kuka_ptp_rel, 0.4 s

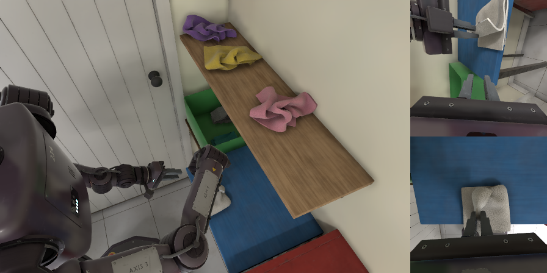R joints 55 -3 -77 55 -73 -41 132, 483 68 860, 12 0 -99, 9 -100 1, 8. L joints -39 19 -26 118 29 -18 -85, 386 165 895, 85 -1 -53, -53 0 -85, 22. Torso joints 850. Base. Camera 335 -364 1800, 20 58 -79, 93 -38 -5

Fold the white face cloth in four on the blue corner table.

R: PTP_REL {A1 -0.73, A2 -6.19, A3 -2.33, A4 -10.12, A5 4.32, A6 -0.15, A7 -4.11}
R: GRIP(4.6)
L: PTP_REL {A1 0.03, A2 -0.04, A3 -0.04, A4 -0.02, A5 0.04, A6 -0.01, A7 -0.07}
